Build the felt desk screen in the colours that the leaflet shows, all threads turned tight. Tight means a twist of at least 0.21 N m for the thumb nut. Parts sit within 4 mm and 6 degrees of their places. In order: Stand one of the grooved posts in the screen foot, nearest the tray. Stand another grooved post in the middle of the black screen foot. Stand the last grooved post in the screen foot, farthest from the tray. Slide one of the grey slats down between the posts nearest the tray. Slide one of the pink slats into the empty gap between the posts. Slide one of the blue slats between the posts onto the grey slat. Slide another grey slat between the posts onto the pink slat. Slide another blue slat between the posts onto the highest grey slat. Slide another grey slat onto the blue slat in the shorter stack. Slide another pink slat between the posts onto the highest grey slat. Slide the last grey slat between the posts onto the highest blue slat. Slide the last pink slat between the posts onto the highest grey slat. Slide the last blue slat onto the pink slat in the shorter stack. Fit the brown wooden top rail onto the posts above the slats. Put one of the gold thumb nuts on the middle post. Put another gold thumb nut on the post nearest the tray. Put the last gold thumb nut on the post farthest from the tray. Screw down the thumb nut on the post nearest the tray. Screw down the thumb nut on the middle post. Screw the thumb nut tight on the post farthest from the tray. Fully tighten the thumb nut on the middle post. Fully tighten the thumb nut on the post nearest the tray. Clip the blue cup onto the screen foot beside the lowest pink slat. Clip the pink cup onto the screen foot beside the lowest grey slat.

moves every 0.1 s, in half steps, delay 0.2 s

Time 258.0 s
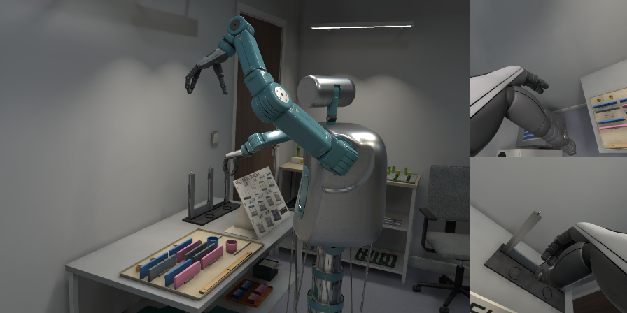C511 R495620758483598510419480554019t515530625i521564625m504564625e585569776 L478513602500600500600500494097t515512623i521394624m504394625e529519561

R468528396500496500500
R471528395500496500500
R475532395500496500500
R480536396500496500500
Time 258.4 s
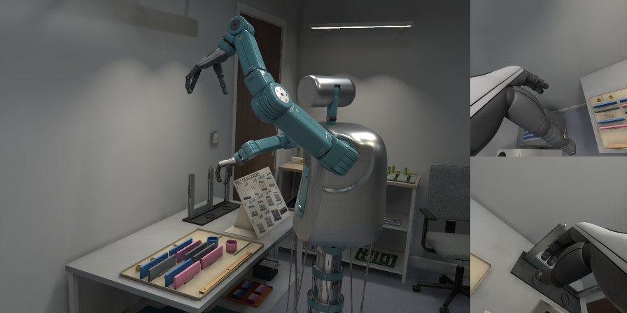C511 R487627733482598510417480552019t515530625i521564625m504564625e567580769 L478513602500600500600500494097t515512623i521394624m504394625e529519561

R482538395500496500500e427548439
R487540396e432544435
R489538397500496500500
R494542395500496500500
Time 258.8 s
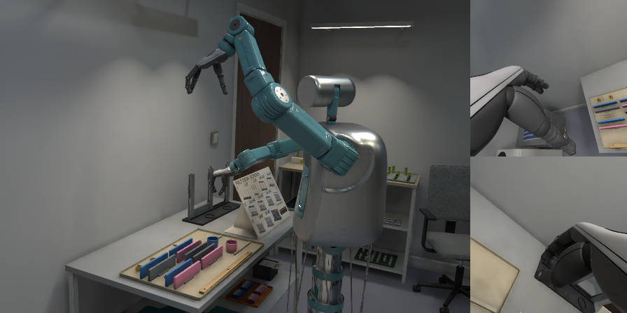C511 R483634713482598510416480550019t515530625i521564625m504564625e551591757 L478513602500600500600500494097t515512623i521394624m504394625e529519561

R499546396500496500500
R500548397e462540418
R504548399500498500500e467536416
R504548399502496501500e474534413
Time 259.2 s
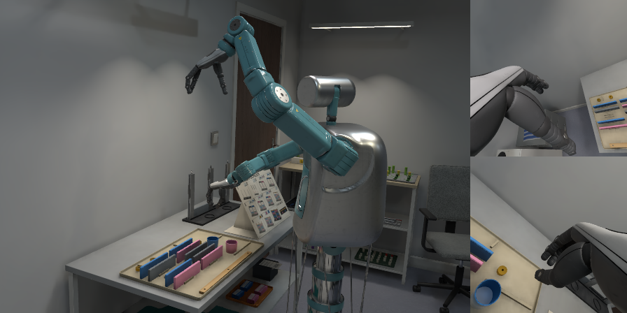C511 R482645688482598509415480548019t515530625i521564625m504564625e541600740 L479513602500600500600500494097t515512623i521394624m504394625e529519561

R505548400e480534410
R506548398500498500500e487530407
R505548400498498499500e492528406
R504544406500496500500e498522412
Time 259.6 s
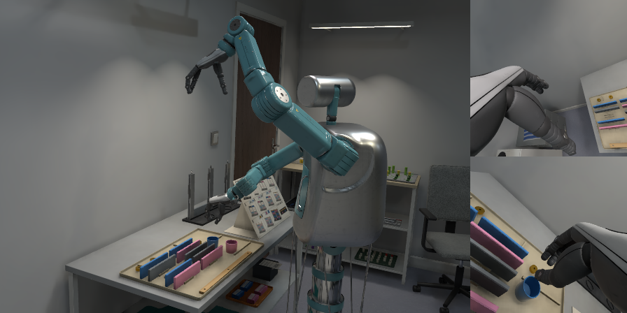C511 R483655667482598510414479546019t515530625i521564625m504564625e537607720 L478513602500600500600500494097t515512623i521394624m504394625e529519561

R505542419e502518421
R504538448
R501532475
R500518493
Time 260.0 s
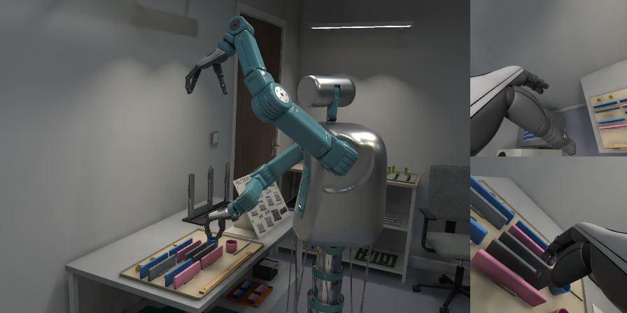C511 R484664650482598510413479545019t515530625i521564625m504564625e537611703 L478513601500600500600500494097t515512623i521394624m504394625e529519561

hold
hold
R500500500
R500502500
